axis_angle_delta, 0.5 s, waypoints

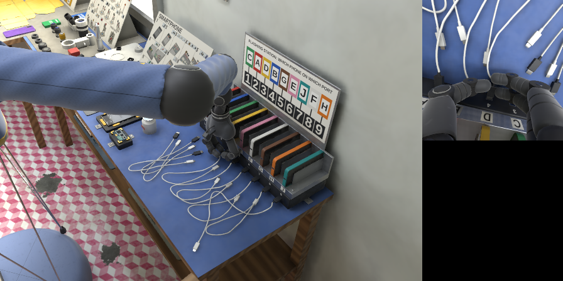R 762 -400 24, 4 -2 -100, -18 98 -2, 3, tips 0 -15 158, 15 6 159, -15 16 161. Base. Camera 107 -1206 1001, 45 60 -66, 81 -59 1

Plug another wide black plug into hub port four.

position: 0.5 0.0 -0.3; gripper: 0.0; thumb: 0.0 0.8 -0.4; index: 0.0 -0.4 -0.2; middle: 0.0 -0.9 -0.4
base: 0.0 0.0 0.0
